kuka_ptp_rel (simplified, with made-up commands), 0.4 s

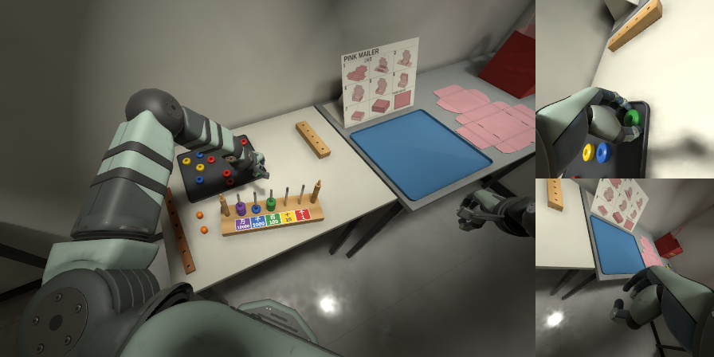R joints 154 51 22 124 46 11 -24, 478 -310 237, 0 0 -100, 99 -14 0, 9, tips 15 24 91, 15 55 91, 5 37 62, -9 34 55. L joints 104 24 22 86 13 17 -26, 591 243 21, 0 0 -100, -100 -1 0, 28, tips 13 -19 105, 20 -60 105, 5 -59 105, -8 -34 55. Torso joints 730. Base. Head 21 54. Camera 123 25 693, 54 21 -81, 35 -94 0

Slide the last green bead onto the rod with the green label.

L: PTP_REL {A1 1.36, A2 0.25, A3 -0.05, A4 1.32, A5 0.58, A6 0.02, A7 0.23}
L: GRIP(12.6)
L: SET_thumb({thumb_x 0.5, thumb_y -4.1, thumb_z -1.2})
L: SET_index({index_x -1.0, index_y 0.0, index_z 0.2})
L: SET_middle({middle_x 0.0, middle_y 0.9, middle_z -0.8})
